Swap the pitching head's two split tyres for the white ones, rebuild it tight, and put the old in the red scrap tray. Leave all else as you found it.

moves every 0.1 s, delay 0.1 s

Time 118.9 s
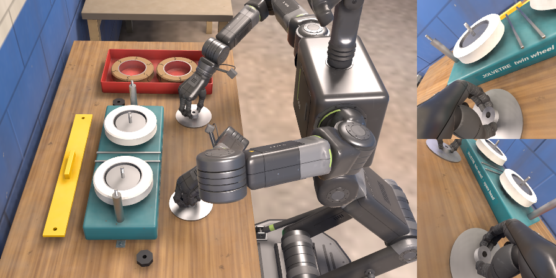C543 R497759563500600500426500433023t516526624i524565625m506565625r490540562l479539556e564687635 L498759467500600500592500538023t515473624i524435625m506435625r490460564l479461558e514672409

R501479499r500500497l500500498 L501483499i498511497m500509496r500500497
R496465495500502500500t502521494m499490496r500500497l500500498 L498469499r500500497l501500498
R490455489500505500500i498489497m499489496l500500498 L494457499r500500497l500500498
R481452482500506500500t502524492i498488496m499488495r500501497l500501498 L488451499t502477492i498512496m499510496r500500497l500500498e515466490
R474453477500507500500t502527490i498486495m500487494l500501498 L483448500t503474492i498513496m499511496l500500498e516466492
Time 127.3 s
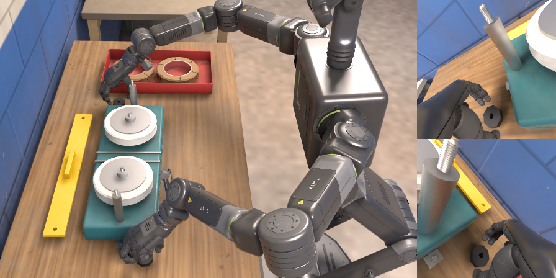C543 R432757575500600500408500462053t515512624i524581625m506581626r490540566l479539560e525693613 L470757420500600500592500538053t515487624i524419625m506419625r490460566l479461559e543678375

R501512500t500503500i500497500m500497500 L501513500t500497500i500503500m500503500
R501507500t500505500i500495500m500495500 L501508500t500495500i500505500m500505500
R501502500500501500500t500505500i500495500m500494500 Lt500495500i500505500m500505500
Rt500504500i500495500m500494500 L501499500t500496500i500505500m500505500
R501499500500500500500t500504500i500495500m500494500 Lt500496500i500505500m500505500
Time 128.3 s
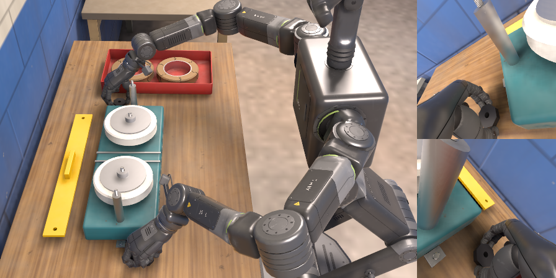C543 R432761575500600500407500462037t515518624i524569626m506571625r490540566l479539560e525695612 L470761420500600500592500539037t515481624i524430626m506428625r490460565l479461559e542680375

Rt502522495i499493498m500490497r500500497 Lt502475494i498510497m500511497
Rt502520496i499492498r500500497l501500497 Lr500500497l501500497
R501492499i499491498m500490497r500500497 L501492500t502476494i499512497m499511497r500500497l500500497
R501481499r500500497l501501497 L501481500m499512497r500500497
R502466497500498500500r500500497 L499467503500498500500t502475493i499513497r500500497l500500498e503485499
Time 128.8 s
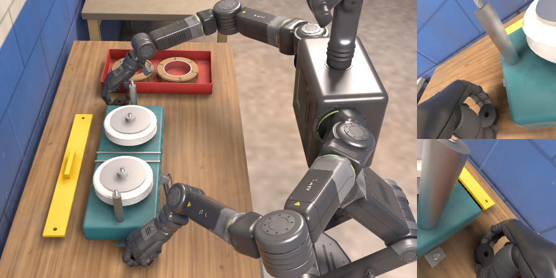C543 R432758575500600500407500462035t515520624i524570625m507570625r490540561l479539556e525694612 L470758420500600500592500538034t515479624i524429625m506429625r490460561l479461555e543679375

R504455492500495500500e502480504 L498455507500495500500i498513497m500512496r500499497l500499498e500479504
R506449486500493500500r500501497l500500498e500478502 L495449513500493500500t502474493l500499498e493477508
R508447481500493500500e500478501 L494446518500493500500r500499498l500499498e490476511
R509449478500493500500r500501498l500500498e499481499 L493448521500493500500i498514497l500499498e487476515
R509448477500493500500e497480497 L492446521500493500500e486475517
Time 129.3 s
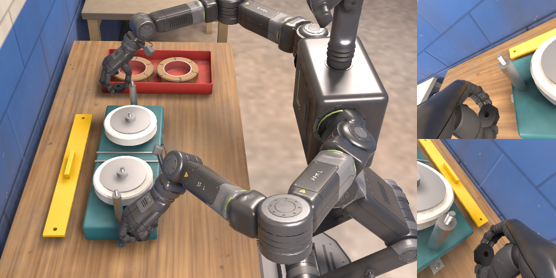C543 R434736568500600500412500453035t515520624i524570625m507570625r490541558l479540553e526684614 L467735426500600501588500547034t515479624i524430625m506429625r491459557l478459552e540668379

R509448476500492500500r499501499l500501499e496480495 L492447521500492500500r499499499l500499499e485474519
R511449473500492500500e495481493 L492447522500492500500e485474522
R513456468500492500500e494483491 L490455529500493500500e480476528
R516467460500492499500m499490497r500501499l500501499e492486489 L487469538500493500500e472480537
R518482453500492499500e490490487 L483485546500492500500e466487544
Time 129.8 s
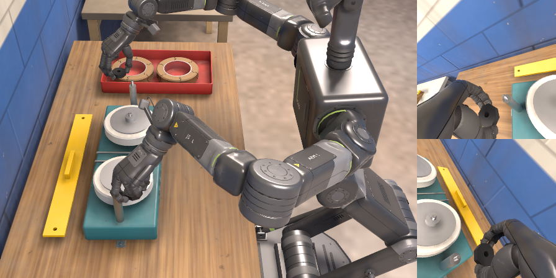C543 R440714554500600500418500442035t515520624i524569625m506570625r490542557l478541551e523675611 L463713439500600501581500558034t515479624i523430626m506429625r490458556l478458551e531656390

R519494448500492500500e489494486 L480496551500492500500e463493551
R520503448500492500500 L480504553500493500500e465498553
R520509450500493500500 L482509551500493500500e469503552
R518514456499494500500 L485515543500493500500e474506548
R513519467499494500500 L489519531500494501500e481511535
